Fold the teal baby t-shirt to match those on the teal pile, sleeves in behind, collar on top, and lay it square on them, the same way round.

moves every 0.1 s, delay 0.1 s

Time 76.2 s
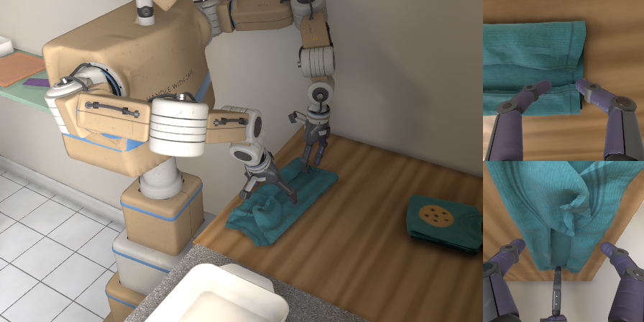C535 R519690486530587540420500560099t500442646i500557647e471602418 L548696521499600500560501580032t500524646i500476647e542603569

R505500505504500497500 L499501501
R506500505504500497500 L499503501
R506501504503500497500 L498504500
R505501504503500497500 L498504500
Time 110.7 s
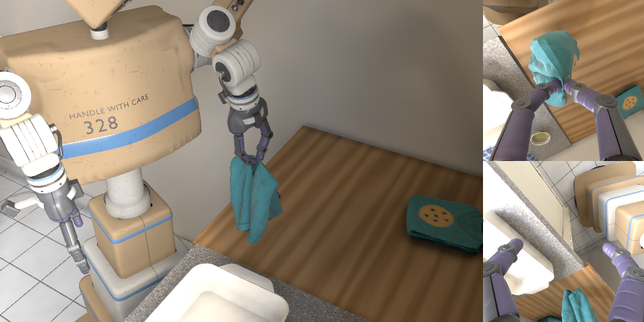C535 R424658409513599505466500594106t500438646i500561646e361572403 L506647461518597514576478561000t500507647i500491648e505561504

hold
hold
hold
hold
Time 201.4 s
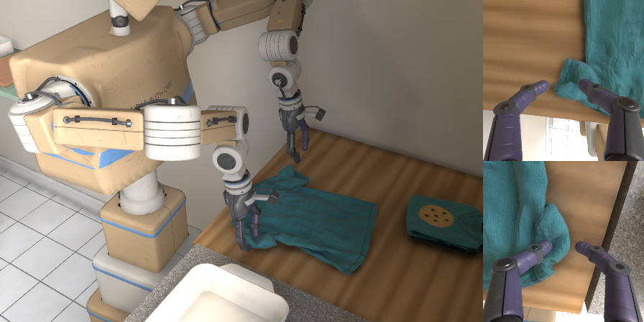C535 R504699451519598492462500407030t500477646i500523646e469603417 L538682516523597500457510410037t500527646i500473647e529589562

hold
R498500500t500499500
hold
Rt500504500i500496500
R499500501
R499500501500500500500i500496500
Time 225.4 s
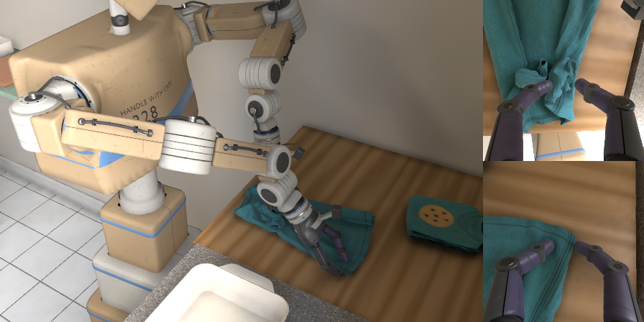C535 R553700435562574475462501407020t500482647i500519647e473616425 L517684472513597478460485410029t500523646i500478647e522597536

R500499501t500507499i500495500 L500487506
R500499501t500507499i500495500 L502491513502500499500
R500499502t500506500i500495500 L504494519502500499500
R499499502t500505500i500494500 L505495521502500499500
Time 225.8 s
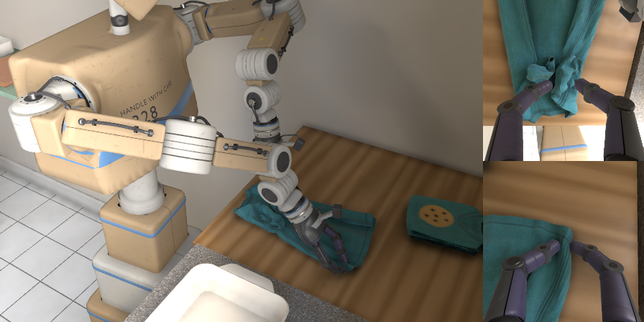C535 R554701435562574475462501407007t500490646i500513647e474616426 L519681478515597481460488409029t500523646i500478647e523593538

R499499502t500505500i500494500 L505495521
R500499502t500506500i500494500 L505496520502499500500
R500499502t500506500i500494500 L505496520502499500500
R499500502t500506499i500493499 L504496520502500499500
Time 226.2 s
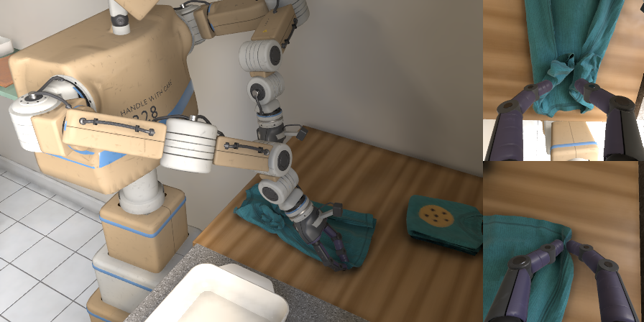C535 R554700436562574475462500407001t500493647i500511648e474616427 L521679486515597483461490409029t500523646i500478647e525592545

Rt500508496i500487495 L505495520502500499500e502493513
R499500501t500521488i500468482 L505495520503499499500
Rt500532478i500454466 L504496515
Rt500535475i500451460 L501497507
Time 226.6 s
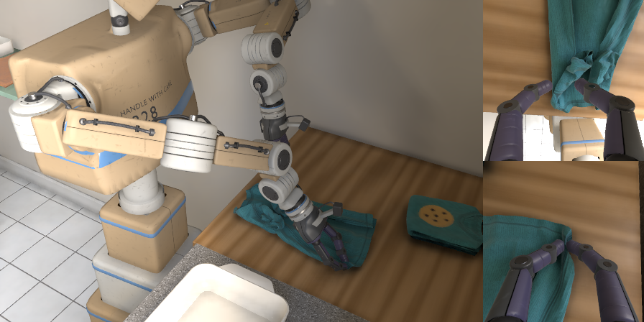C535 R554700436562574475462500407000t500494647i500510648e474616427 L524678494517598485461493408029t500523646i500478647e526589550

hold
hold
hold
R500495502501499500500
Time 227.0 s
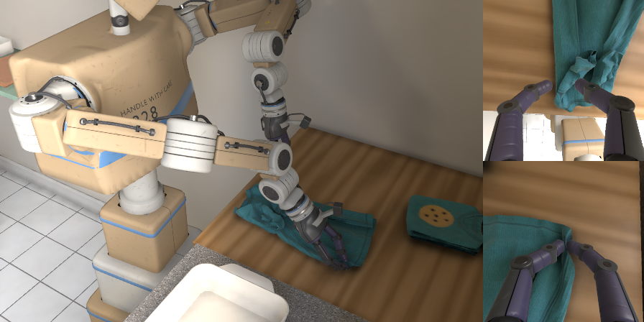C535 R554700436562574475462500407000t500495647i500510648e474616427 L524678494517598486461493408029t500523646i500478647e527589551

R501490503502498500500
R501487504t500533477i500453464
R501486504501499499500t500528483i500459473
R501486504502498499500t500522487i500467480
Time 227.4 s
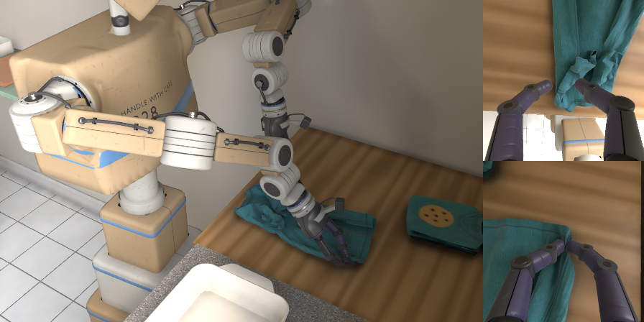C535 R555696438563574478464502407000t500494647i500510648e474613426 L524678494517598486461493408029t500523646i500478647e527589551

R501488504502498499500t500519490i500472485
R503491506502498499500
R504492509502498499500
R505493510503497499500
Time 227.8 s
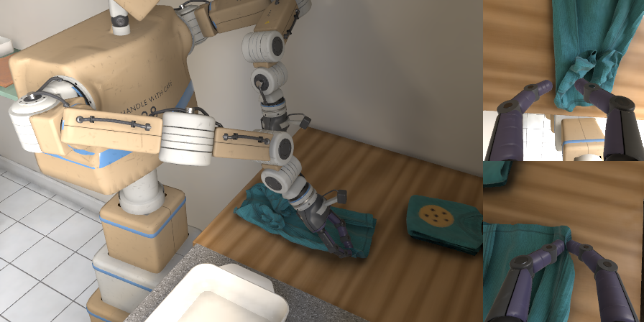C535 R557693441565574482467506406000t500494647i500510648e473611426 L524678494517598486461493408029t500523646i500478647e527589551

R505494510503497499500
R504494510503497499500
R504495511503498498500
R504499510503498498500
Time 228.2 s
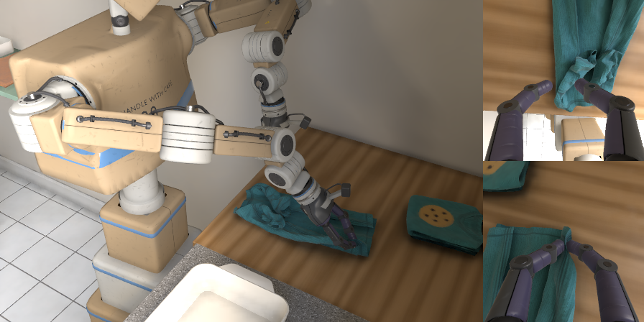C535 R560691446567574488471511405000t500494647i500510648e473611426 L524678494517598486461493408029t500523646i500478647e526589551

R503504510502498499500
R503506509502498499500
R503507510502498499500
R503506509502498499500
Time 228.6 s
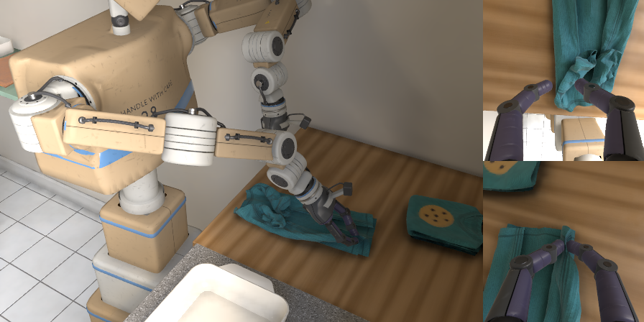C535 R562694449568573492474514404000t500494647i500510648e474614428 L524678494517598486461493408029t500523646i500478647e526589551

R503506509502498499500
R503506508502498499500
R503505508502498499500
R501503505
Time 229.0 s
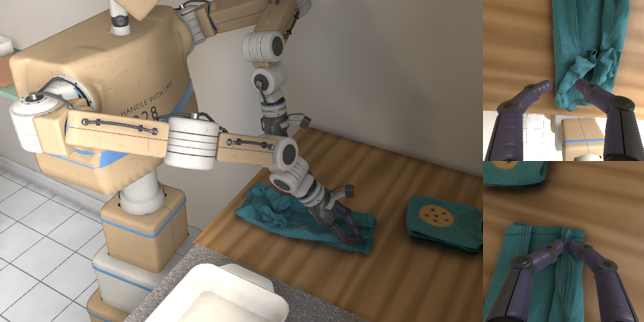C535 R564697453569573496477517404000t500494647i500510648e475617430 L524678494517598486461493408029t500523646i500478647e526589551

hold
hold
hold
R497498497
R496498493499501500500
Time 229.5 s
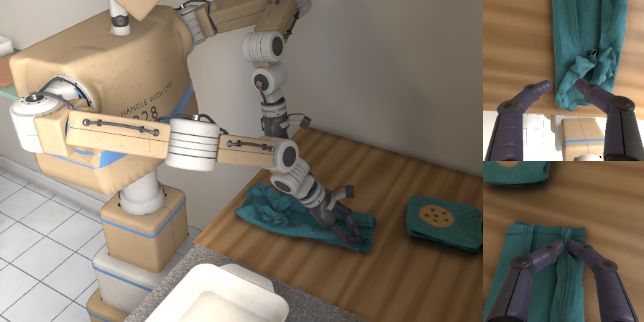C535 R564697454569573496477517404000t500494647i500510648e474618430 L524678494517598486461493408029t500523646i500478647e526589551

R496498491498502501500
R496498492
R496497493498501500500
R495497492498502500500
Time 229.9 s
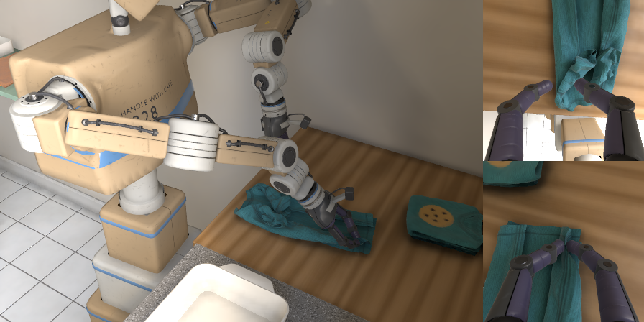C535 R563697450568573494475515404000t500494647i500510648e474617429 L524678494517598486461493408029t500523646i500478647e527589551

R495498492498502501500
R496498492
R497498495
hold
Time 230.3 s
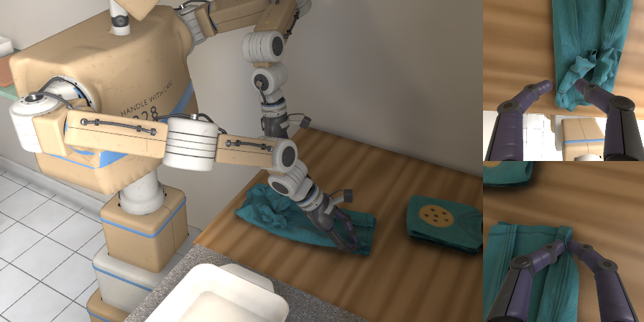C535 R562697447567573491473512404000t500494647i500510648e474616428 L524678494517598486461493408029t500523646i500478647e527589551

hold
hold
R500500503
R501502506
